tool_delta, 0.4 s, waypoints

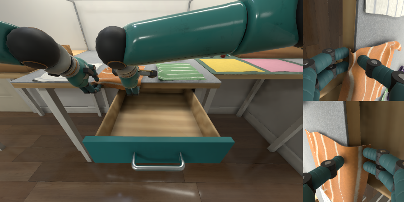R -67 195 401, 0 67 74, -1 74 -67, 28, tips 0 -23 146, 12 22 147, -12 22 146. L -227 194 409, -1 66 75, 0 -75 66, 11, tips 0 14 144, 12 -15 145, -12 -13 145. Base. Head 0 35. Camera 976, 0 57 82, 100 0 0

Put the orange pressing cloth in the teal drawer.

R500499496500500500486t500508500i500492500m500494500 L500500496502500500489t500488495i500508497m500509497 B501500500
